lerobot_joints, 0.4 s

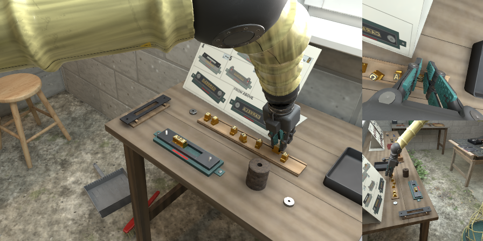R joints 108 47 30 78 103 31 -149, 878 -542 813, 34 -5 -94, -10 -100 1, 15. Torso joints 705. Base. Camera 150 -764 1416, 62 50 -61, 63 -77 0
{"j1.pos": 107.5, "j2.pos": 47.2, "j3.pos": 30.3, "j4.pos": 78.2, "j5.pos": 102.8, "j6.pos": 31.2, "j7.pos": -149.1, "grip.pos": 13, "t1.pos": 704.8, "forward.pos": 0.0, "left.pos": 0.0, "turn_left.pos": 0.0}

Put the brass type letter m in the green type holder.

{"j1.pos": 115.4, "j2.pos": 45.7, "j3.pos": 24.7, "j4.pos": 84.7, "j5.pos": 98.2, "j6.pos": 32.3, "j7.pos": -132.1, "grip.pos": 0, "t1.pos": 704.9, "forward.pos": 0.0, "left.pos": 0.0, "turn_left.pos": 0.0}
